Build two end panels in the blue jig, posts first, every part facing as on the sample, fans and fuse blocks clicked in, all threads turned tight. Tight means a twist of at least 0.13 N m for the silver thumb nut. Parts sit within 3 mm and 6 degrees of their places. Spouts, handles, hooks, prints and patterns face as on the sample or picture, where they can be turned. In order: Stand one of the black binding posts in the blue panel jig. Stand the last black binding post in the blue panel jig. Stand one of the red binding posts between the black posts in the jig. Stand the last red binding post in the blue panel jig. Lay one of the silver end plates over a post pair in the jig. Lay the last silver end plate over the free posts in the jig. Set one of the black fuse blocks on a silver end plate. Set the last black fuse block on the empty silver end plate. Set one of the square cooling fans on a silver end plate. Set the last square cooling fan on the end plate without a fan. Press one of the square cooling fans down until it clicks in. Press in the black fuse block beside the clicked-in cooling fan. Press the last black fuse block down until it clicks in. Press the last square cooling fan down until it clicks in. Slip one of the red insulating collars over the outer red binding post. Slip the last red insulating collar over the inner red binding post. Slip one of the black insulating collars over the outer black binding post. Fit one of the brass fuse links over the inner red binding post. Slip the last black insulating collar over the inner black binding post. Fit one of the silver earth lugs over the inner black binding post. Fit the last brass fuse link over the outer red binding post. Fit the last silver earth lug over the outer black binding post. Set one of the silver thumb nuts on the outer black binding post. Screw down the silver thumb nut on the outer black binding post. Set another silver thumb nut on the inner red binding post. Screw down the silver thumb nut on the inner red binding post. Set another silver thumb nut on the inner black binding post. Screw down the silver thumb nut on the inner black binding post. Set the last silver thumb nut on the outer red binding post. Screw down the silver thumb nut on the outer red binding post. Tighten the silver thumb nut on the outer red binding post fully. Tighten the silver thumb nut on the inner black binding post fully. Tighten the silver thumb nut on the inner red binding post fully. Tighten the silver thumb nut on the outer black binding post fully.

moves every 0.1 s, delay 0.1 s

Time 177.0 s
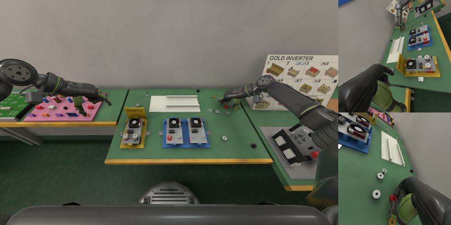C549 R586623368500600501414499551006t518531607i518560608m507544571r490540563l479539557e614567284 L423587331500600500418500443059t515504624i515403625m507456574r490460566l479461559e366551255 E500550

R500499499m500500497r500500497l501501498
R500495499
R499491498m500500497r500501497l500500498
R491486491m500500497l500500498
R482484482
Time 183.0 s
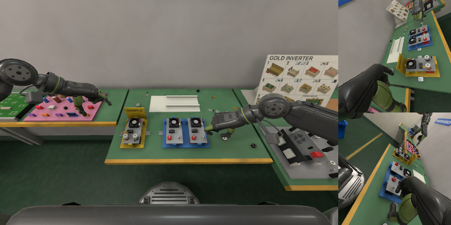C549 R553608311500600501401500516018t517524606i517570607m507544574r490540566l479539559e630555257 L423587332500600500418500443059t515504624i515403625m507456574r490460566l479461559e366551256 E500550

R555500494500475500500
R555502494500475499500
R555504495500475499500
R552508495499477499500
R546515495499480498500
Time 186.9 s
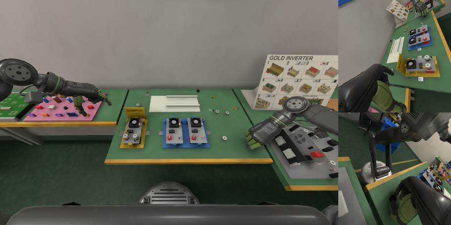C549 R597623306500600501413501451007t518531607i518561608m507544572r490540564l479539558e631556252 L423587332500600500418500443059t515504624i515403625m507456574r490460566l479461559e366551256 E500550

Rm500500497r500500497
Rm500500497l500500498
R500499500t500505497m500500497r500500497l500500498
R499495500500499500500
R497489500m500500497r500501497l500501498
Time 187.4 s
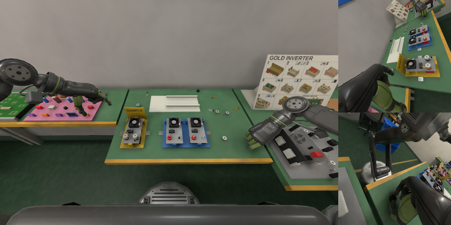C549 R597623306500600501413501451007t518531607i518561608m507544568r490540560l479539554e631556252 L423587332500600500418500443059t515504624i515403625m507456574r490460566l479461559e366551256 E500550

R486485501500498500500
R472482502500497500500m500500497l500501498
R455482504500495500500m500501498r500501499l500501499
R445482505500493500500
R440483506500492500500
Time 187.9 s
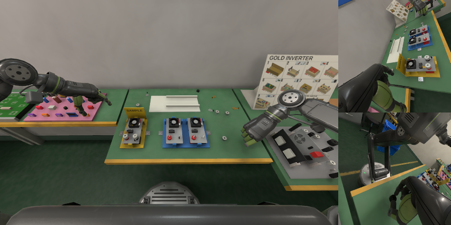C549 R586616307500600501415501447007t518531607i518561608m507544564r490541557l478541552e630556256 L423587332500600500418500443059t515504624i515403625m507456574r490460566l479461559e366551256 E500550

R440484506500492501500r499501499l500501499e484504540
R439486505500493501500e480503543
R440487505500493501500e476503544
R444490505500493501500
R451494504500494501500
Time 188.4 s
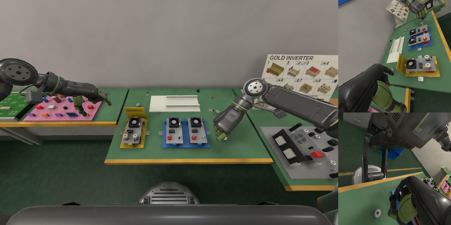C549 R553608311500600501424500435007t518531607i518561608m507545563r490542556l478542551e621559277 L423587331500600500418500443059t515504624i515403625m507456574r490460566l479461559e366551256 E500550

R467501502500496500500
R483505501
R494504500501499501500
hold
hold
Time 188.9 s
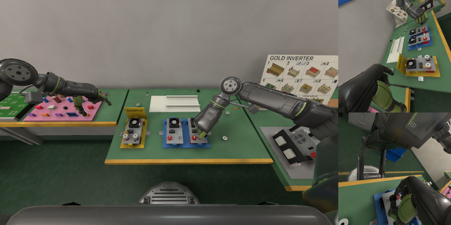C549 R537609313500600501428500430007t518531607i518561608m507545563r490542556l478542551e612561289 L423587331500600500418500443059t515504624i515403625m507456574r490460566l479461559e367551255 E500550

hold
hold
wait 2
R502500498
hold
hold
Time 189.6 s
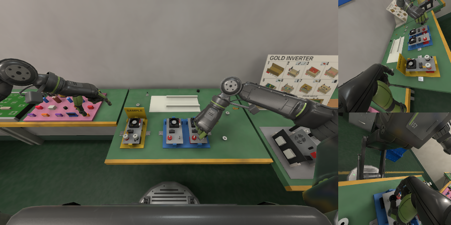C549 R537609313499600501429500430007t518531607i518561608m507545563r490542556l478542551e612561288 L423587331500600500418500443059t515504624i515403625m507456574r490460566l479461559e366551256 E500550

hold
R501500500
R501501499499500501500
R501503499
R501505499
R500508499
R500510499
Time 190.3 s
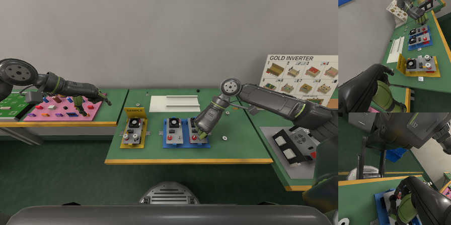C549 R538610313498600500429499430007t518531607i518561608m507545563r490542556l478542551e612562288 L423587331500600500418500443059t515504624i515403625m507456574r490460566l479461559e366551256 E500550

R501509499
R501507499
hold
hold
hold
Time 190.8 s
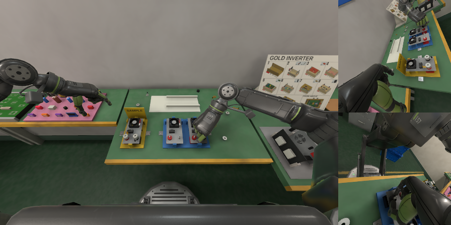C549 R538615313498600500429499430007t518531607i518561608m507545563r490542556l478542551e612564288 L423587331500600500418500443059t515504624i515403625m507456574r490460566l479461559e366551255 E500550

Rt499503499i500497499r500501500
Rt499500500i500499500r500500499
Rt500498500i500502500r500499500
Rt500495501i499505500r500499500
Rt500493501i499508500m500499503r500499502l500499501
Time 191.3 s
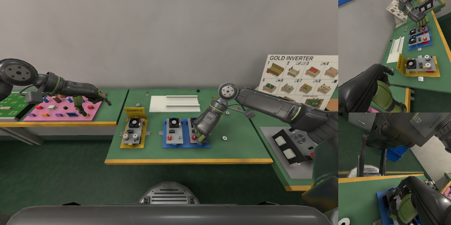C549 R538615313498600500429499430009t518530607i518562608m507545563r490541556l478542551e612564288 L423587331500600500418500443059t515504624i515403625m507456574r490460566l479461559e366551256 E500550

Rt499495500m500499506r500499503l501498505
Rm500498507r500499507l500499504
Rt500500499m500499507l501498504
Rm500500505l501499504
Rr500500502l501499504
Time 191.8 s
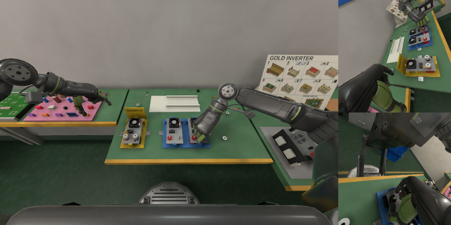C549 R538615313498600500429499430017t517524607i517569608m507543571r490540563l478539555e612564288 L423587331500600500418500443059t515504624i515403625m507456574r490460566l479461559e366551256 E500550

R501494500500501500500m500501502r500500502
R503485501500503500500r500500502
R510481507500509500500r500500502l500500501
R520483516500518500500e514487486
R528488523500526499500
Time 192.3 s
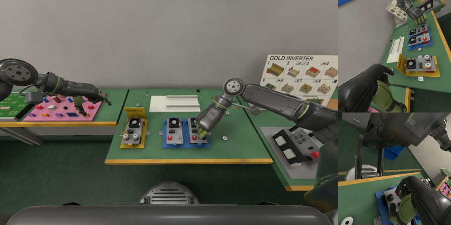C549 R541609315499600500422499437017t517525607i517569608m507544574r490540566l479539559e614562287 L423587331500600500418500443059t515504624i515403625m507456574r490460566l479461559e367551255 E500550

R532493526500529499500
R533497527500530500500
R533499528500530500500
R532499528500530500500
R531499527500530500500
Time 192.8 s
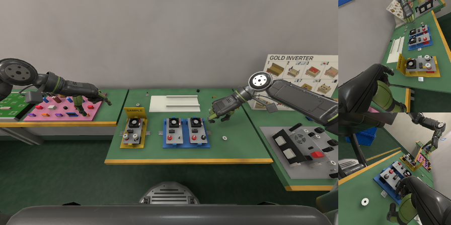C549 R558607330499600500401499487017t517525607i517569608m507544574r490540566l479539559e622558276 L423587331500600500418500443059t515504624i515403625m507456574r490460566l479461559e366551256 E500550

R532499527501531499500
R532499527501530499500
R532499527500530500500e505493491
R532499527500530500500
R532499528501530499500
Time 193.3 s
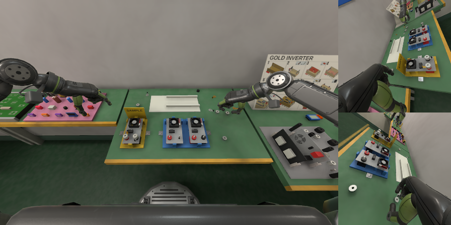C549 R575606345499600500410499543017t517525607i517569608m507544574r490540566l479539559e625556268 L423587331500600500418500443059t515504624i515403625m507456574r490460566l479461559e366551256 E500550

R532500527501530499500
R531502527500530499500
R531505527500530500500
R528511525501527500500
R524520520501523499500
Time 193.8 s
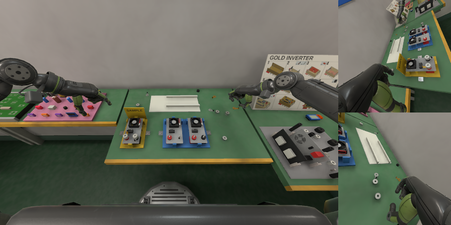C549 R594609361499600501450499586017t517525607i517569608m507544574r490540566l479539559e626556268 L423587331500600500418500443059t515504624i515403625m507456574r490460566l479461559e366551256 E500550

R516523513500516499500
R507520506500508499500
R501513501
R500505499
hold
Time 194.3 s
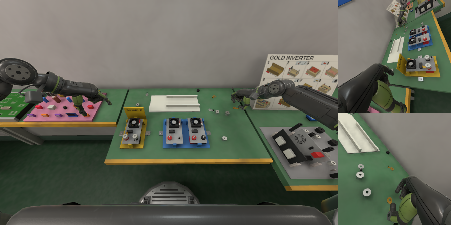C549 R598618365500600500464500593017t517525607i517569608m507544574r490540566l479539559e624558270 L423587331500600500418500443059t515504624i515403625m507456574r490460566l479461559e366551255 E500550

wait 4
R499499499
hold
R499499499
hold
hold
R501507499501503501500
R501514499501506501500
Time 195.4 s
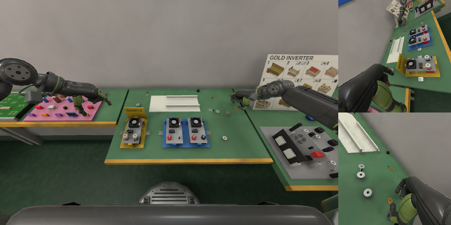C549 R598618365500600501464499593017t517525607i517569608m507544574r490540566l479539559e624559270 L423587331500600500418500443059t515504624i515403625m507456574r490460566l479461559e366551256 E500550

R501516499500505500500
R500511499
R500505499
hold
hold
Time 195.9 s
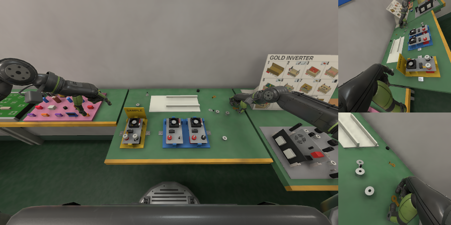C549 R598624365500600501469499595017t517525607i517569608m507544574r490540566l479539559e624560270 L423587331500600500418500443059t515504624i515403625m507456574r490460566l479461559e366551256 E500550

Rt500505500i501495500
hold
Ri501495500
Rt500502500i500495500
R500499499i500495500
Rt500497500i500495500
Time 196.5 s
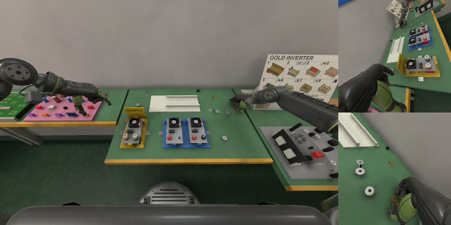C549 R598624365500600501469499595009t517530607i518562608m507544574r490540566l479539559e624560270 L423587331500600500418500443059t515504624i515403625m507456574r490460566l479461559e366551256 E500550

Ri501495500
Ri501495500
Ri501495500
Rt500499500i500495500
Ri500495500
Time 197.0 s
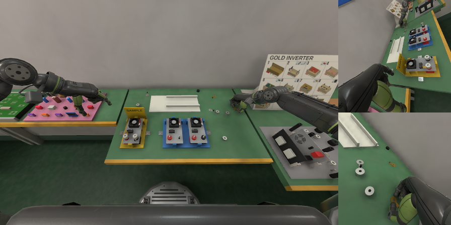C549 R598624365500600501469499595008t517527607i519556608m507544574r490540566l479539559e624560270 L423587331500600500418500443059t515504624i515403625m507456574r490460566l479461559e366551256 E500550

Rt500503499i500499499
Rt500506498i500498498m500500497r500500497l500500498
Rl501500497
Rt500504498i501496497m500500497r500500497
Rm500500497r500500497l501501497
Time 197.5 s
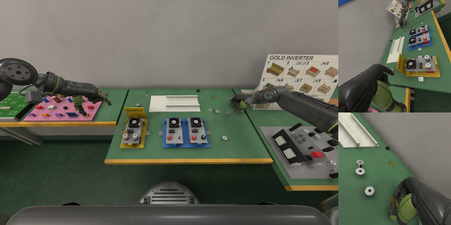C549 R598624365500600501469499595007t518528607i518556609m507544572r490540564l479539558e624560270 L423587332500600500418500443059t515504624i515403625m507456574r490460566l479461559e366551256 E500550

Rt500502498m500500497r500500497
hold
Rm500500497r500501497l500500498
R500497500
R500493499m500500497l500501498
R495488496500497500500e502492497
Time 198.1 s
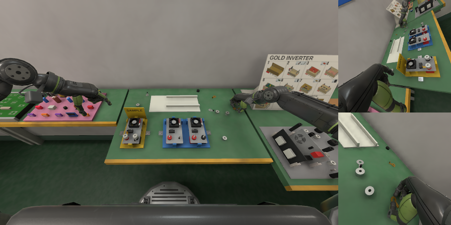C549 R598624365500600501469499595007t518529607i519557608m507544567r490541559l479540554e624560270 L423587331500600500418500443059t515504624i515403625m507456574r490460566l479461559e366551256 E500550

R488485490500491500500t499502498m500500498r500501499
R478485482500484500500
R469487475500478500500
R463488471500474500500
R461490470500473500500
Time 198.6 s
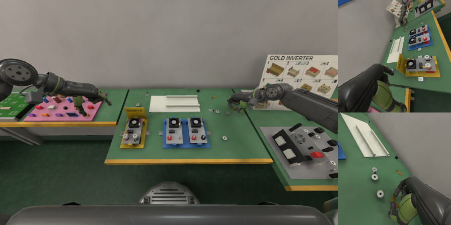C549 R587617357500600501445499584007t518529607i519557608m507544564r490541558l479541553e626558267 L423587331500600500418500443059t515504624i515403625m507456574r490460566l479461559e366551256 E500550

R460491470500472500500
R460492470500472501500
R460491470500472501500
R460492469499472500500
R461492470499472500500e494500513
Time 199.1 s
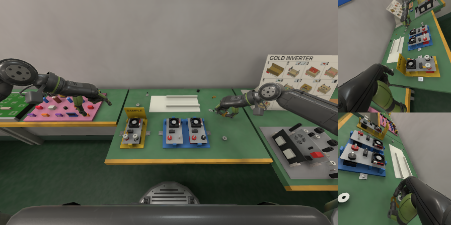C549 R568614343500600502413499550007t518529607i519557608m507544564r490542558l479541553e626558267 L423587331500600500418500443059t515504624i515403625m507456574r490460566l479461559e366551256 E500550

R461491470500472500500e493499515
R461491470500472500500e491500518
R461492469499472500500
R461492470499472501500
R461493470500472501500
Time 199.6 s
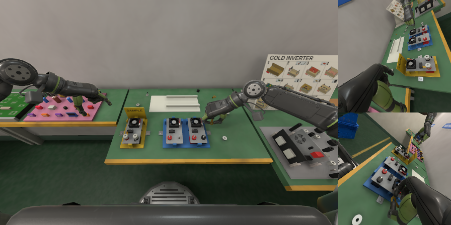C549 R545609325500600501400500494007t518529607i519557608m507544564r490542558l479541553e620559278 L423587331500600500418500443059t515504624i515403625m507456574r490460566l479461559e366551256 E500550

R463495471500474500500
R467497474500476500500
R475501480500482500500e483502520
R485506487500489500500
R494506494500495501500
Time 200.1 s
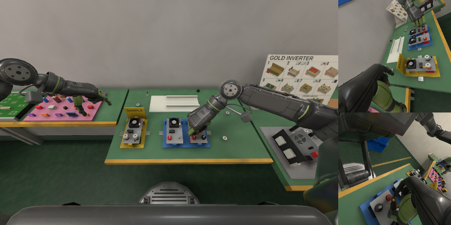C549 R527609313500600502411501454007t518529607i519557608m507544564r490542558l479541553e611561290 L423587331500600500418500443059t515504624i515403625m507456574r490460566l479461559e367551256 E500550

hold
R501500499
hold
hold
hold
hold
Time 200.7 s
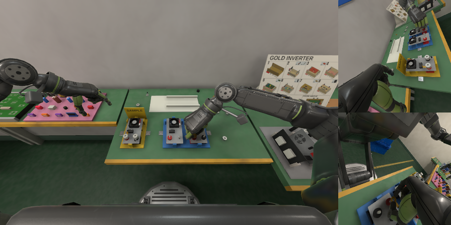C549 R526610312499600501412500452007t518529607i519557608m507544564r490542558l479541553e611562290 L423587331500600500418500443059t515504624i515403625m507456574r490460566l479461559e367551256 E500550

R502499500
hold
R501499499
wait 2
R501501499500501499500
R501503498
R501504498
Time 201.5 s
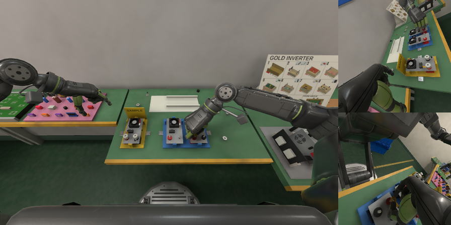C549 R526610312500600501412500452007t518529607i519557608m507544564r490542558l479541553e611562290 L423587331500600500418500443059t515504624i515403625m507456574r490460566l479461559e367551256 E500550

R501505499
R501507500
R500507499
R500504499
hold
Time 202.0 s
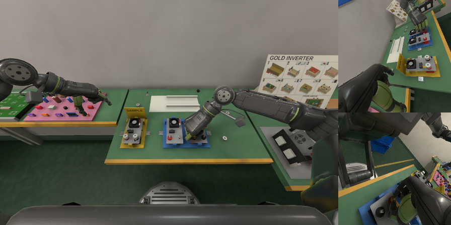C549 R526614312500600501412501452007t517529607i519557608m507544564r490542558l479541553e611563290 L423587331500600500418500443059t515504624i515403625m507456574r490460566l479461559e366551256 E500550

hold
hold
Rt499501499i500497498
R501499499t500499500i500499500
Rt500498500i500502500
Rt500496500i500505500
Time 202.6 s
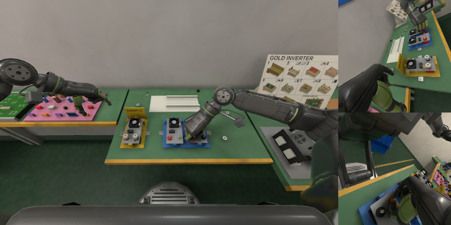C549 R526614312500600501412501452007t517528607i518556608m507544564r490542558l479541553e611563290 L423587331500600500418500443059t515504624i515403625m507456574r490460566l479461559e367551256 E500550

Rt499492500i498514500m500500502r500500502l500500502
Rt500497500i499511500m500499506r500500503l500499504
Rm499500506r500499504
Rt500502499i500502499m499500506r500500504l500500503
Rm500500504l500500502
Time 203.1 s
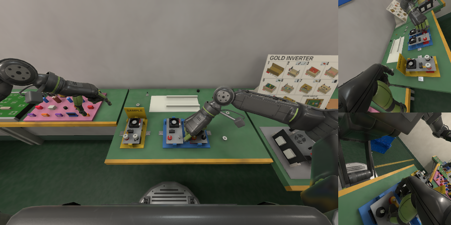C549 R526614312500600501412501452018t517523607i517569608m506544570r490541561l478540556e611563290 L423587331500600500418500443059t515504624i515403625m507456574r490460566l479461559e367551256 E500550

Rt500501500m500500503r500500502
R501494500m500500502r500500502l500500501
R502484502500501500500l500500501
R504481514502504499500r500500502
R508487532506508499500r500499501
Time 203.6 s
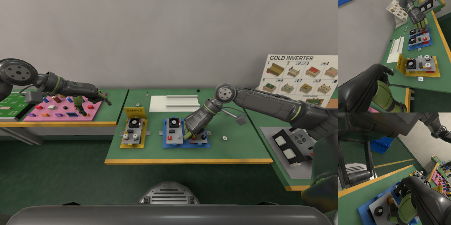C549 R527609315501600502411502455018t517524607i517570607m506544574r490541565l478540558e611561290 L423587331500600500418500443059t515504624i515403625m507456574r490460566l479461559e367551256 E500550

R512494546508511499500l501499501e497492504
R514498551508512499500e497494504
R514501553509513499500e496495505
R513502552510513499500
R513502553510513500500
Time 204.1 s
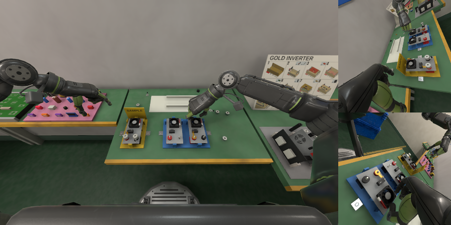C549 R534608339504599515404508474017t517524607i517570607m506544574r490540566l479539559e609559292 L423587331500600500418500443059t515504624i515403625m507456574r490460566l479461559e366551255 E500550

R514502553510512501500
R514503552510512501500
R513502553510512501500
R513503553510512501500e486502511
R514503553511512502500e485502512
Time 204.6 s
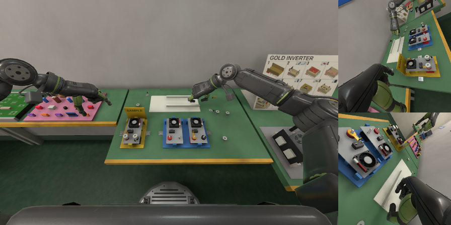C549 R541610369508595530400509498017t517524607i517570607m506544574r490540566l479539559e604561296 L423587331500600500418500443059t515504624i515403625m507456574r490460566l479461559e366551255 E500550

R513503553511512502500e483504511
R513504553511512503500e479507513
R512506550510511503500
R511508545509510503500
R509509535508508502500
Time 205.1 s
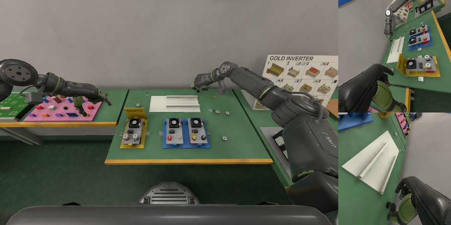C550 R549613397512589544402503521017t517524607i517570607m506544574r490540566l479539559e594563303 L423588331500600500418500443059t515504624i515403625m507456574r490460566l479461559e366551255 E500550

R505510520505505501500
R502508508503502501500
hold
hold
R501499499
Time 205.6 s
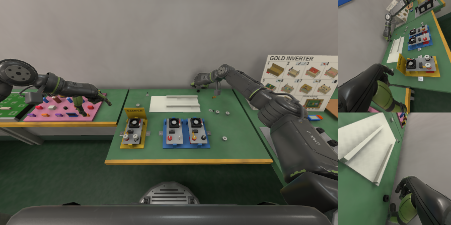C550 R551617406513586548404499527017t517524607i517570607m506544574r490540566l479539559e586567306 L423588331500600500418500443059t515504624i515403625m507456574r490460566l479461559e366551255 E500550

hold
hold
R501507499
R501515498
R501517498
R501511499
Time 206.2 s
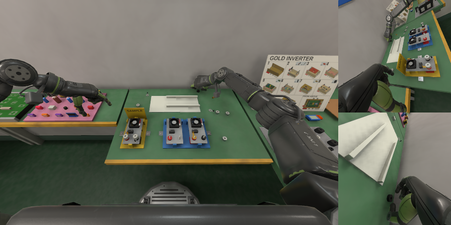C550 R551621405513586548404500527017t517524607i517570607m506544574r490540566l479539559e586569306 L423588331500600500418500443059t515504624i515403625m507456574r490460566l479461559e366551255 E500550

R501505499
hold
hold
R500499499
Rt500505499i500495500
hold
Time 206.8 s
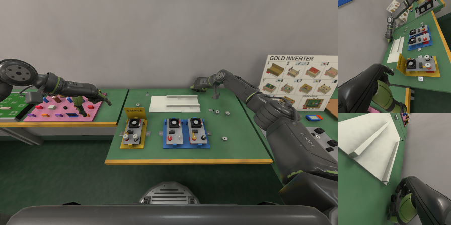C550 R551624406513586549404500527017t517524607i517569607m506544574r490540566l479539559e585571306 L423588331500600500418500443059t515504624i515403625m507456574r490460566l479461559e366551255 E500550

Rt500504500
Rt500502500i500495500
hold
Rt501502500i501495500
Rt501503500i501495500
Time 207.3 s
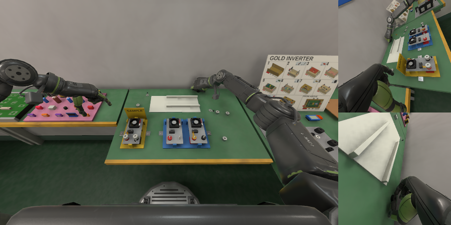C550 R551624406513586549404500527009t517530606i518562608m506544574r490540566l479539559e585571306 L423588331500600500418500443059t515504624i515403625m507456574r490460566l479461559e366551255 E500550

Rt500501500i500499500
Rt500500499i500498499
Rt500503498i500496497m500500497r500500497l500500498
Rt500504498i501495497
Rt500505498i501494497m500500497l501500497
